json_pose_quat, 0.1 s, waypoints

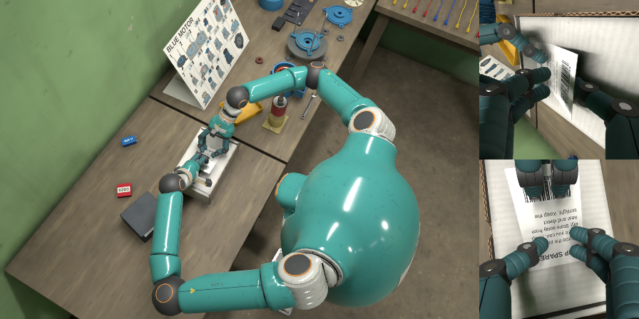R 482 -75 894, 16 52 -84, 99 -4 16, 23, tips 0 -21 146, 12 20 147, -12 20 146. L 472 -6 910, 4 -71 -71, -3 71 -71, 19, tips 0 19 146, 12 -17 146, -12 -18 147. Base. Camera 124 471 2086, 19 -42 -89, -87 -48 5
{"right": {"position": [0.482, -0.075, 0.894], "rotation": [0.132, -0.677, -0.679, -0.250], "gripper": 0.023, "thumb": [0.000, -0.021, 0.146], "index": [0.012, 0.020, 0.147], "middle": [-0.012, 0.020, 0.146]}, "left": {"position": [0.472, -0.006, 0.910], "rotation": [0.014, -0.024, 0.924, -0.382], "gripper": 0.019, "thumb": [0.000, 0.019, 0.146], "index": [0.012, -0.017, 0.146], "middle": [-0.012, -0.018, 0.147]}, "base": [0.000, 0.000, 0.000]}

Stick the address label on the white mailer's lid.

{"right": {"position": [0.482, -0.076, 0.887], "rotation": [0.130, -0.679, -0.680, -0.246], "gripper": 0.025, "thumb": [0.000, -0.022, 0.146], "middle": [-0.012, 0.020, 0.147]}, "left": {"position": [0.467, 0.043, 0.927], "rotation": [0.014, -0.025, 0.924, -0.381], "gripper": 0.031, "thumb": [0.000, 0.026, 0.145], "index": [0.012, -0.022, 0.146], "middle": [-0.012, -0.023, 0.147]}}
